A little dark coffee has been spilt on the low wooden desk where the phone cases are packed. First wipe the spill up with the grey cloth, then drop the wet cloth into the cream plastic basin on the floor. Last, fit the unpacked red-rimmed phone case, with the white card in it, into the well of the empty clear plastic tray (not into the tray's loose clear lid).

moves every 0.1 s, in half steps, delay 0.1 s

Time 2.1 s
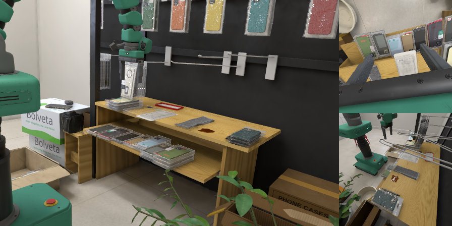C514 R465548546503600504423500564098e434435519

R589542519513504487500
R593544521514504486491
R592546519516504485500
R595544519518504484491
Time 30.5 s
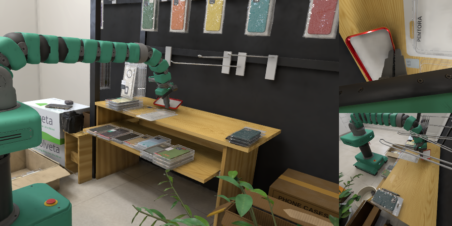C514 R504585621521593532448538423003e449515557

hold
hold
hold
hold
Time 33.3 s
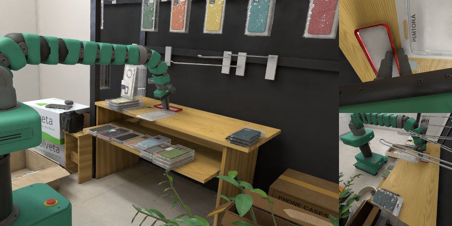C514 R502591620521594529445535425014e448519558

hold
R500500500
R500502500500500500486
hold
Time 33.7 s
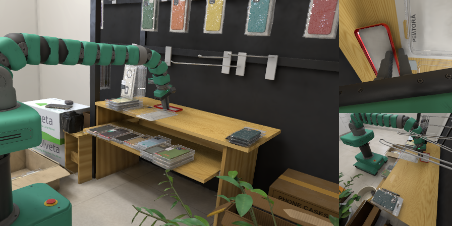C514 R502591620521594529445535425011e448520558

R500502500
hold
hold
hold
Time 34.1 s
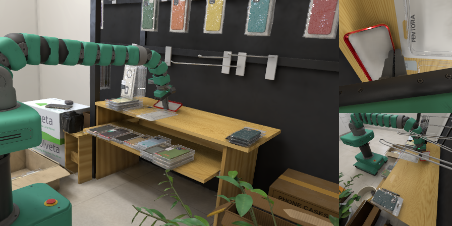C514 R502592620521594529445535425002e448520558

R499484498
R498466497500502500500
R497458492500506500500
R494468487498514504500
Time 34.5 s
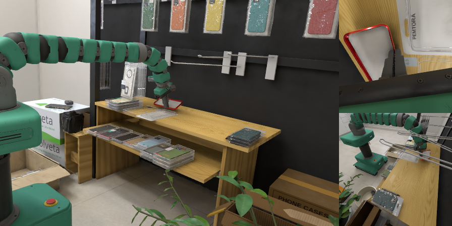C514 R502586619521593529443536426002e447514557

R491482479498524507500
R490486477497532510500
R489488476497534510500
R492492473497536510500
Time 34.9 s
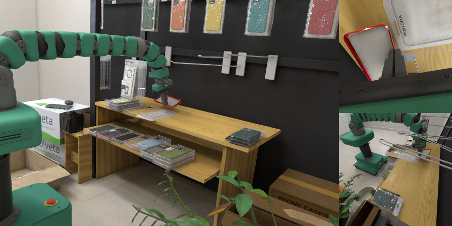C514 R500584615521595523426530440002e445509557

R490490475497536510500
R490494472497536510500
R489494473497536510500
R487494474497536510500
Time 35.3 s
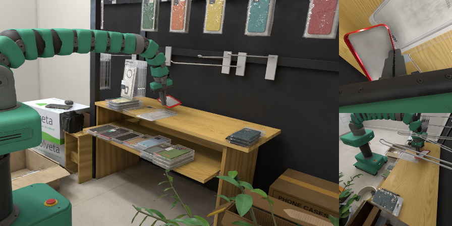C514 R498583609519597517410524463002e443506557

R487494474497536510500
R487494474499536511500
R485494478497534510500
R487496480497532510500e493508501
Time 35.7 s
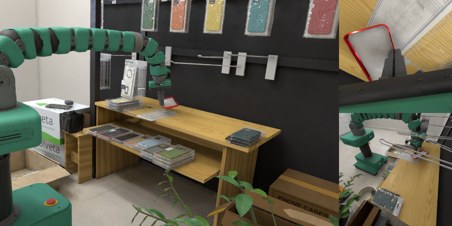C514 R495582604515598511402516488002e442504557

R484498482499530508500e491504502
R484500482498530507500e488504502
R484498482498530507500
R483500485499528508500
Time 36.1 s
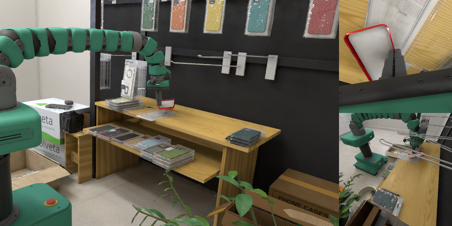C514 R492583600511599507401510511002e440505557

R483500485499530508500
R483502485497530510500
R482502484497530510500
R483502485499530508500
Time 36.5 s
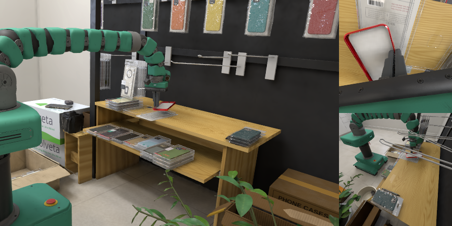C514 R488584597505600505406503534002e439505556

R482500486498530507500
R482500486498530507500
R482500486499528508500
R486500486499528508500
